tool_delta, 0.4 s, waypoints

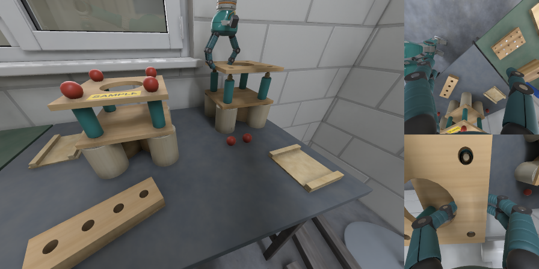R 70 68 559, -2 100 0, -96 -2 -29, 49, tips 0 -33 145, 12 33 146, -12 33 146. L -461 12 -81, 0 100 0, -89 0 45, 126, tips 0 75 146, 12 -74 147, -12 -74 147. Base. Head -43 34. Camera 305, 0 57 82, 100 0 0

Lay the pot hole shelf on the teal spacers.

R501499519501500500485t500539484i500467490m500467490 L500500500t500500500i500501500m500500500 B500500500 E501500
